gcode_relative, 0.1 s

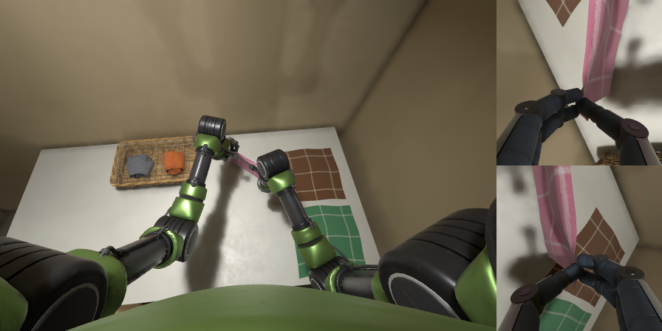R 460 -131 957, 49 -34 -81, 64 -50 59, 0, tips 0 -5 142, 12 6 145, -12 6 145. L 591 35 957, 44 -39 -81, -64 50 -59, 0, tips 0 6 143, 12 -5 145, -12 -6 145. Base. Head -3 62. Camera 98 -4 1744, 47 -2 -88, -5 -100 0

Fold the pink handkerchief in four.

T1 G91 G1 X0.1 Y-0.1 Z-0.7
T2 G91 G1 X0.2 Y0.9 Z-0.8 A0.0 B0.0 C0.0 S0.1
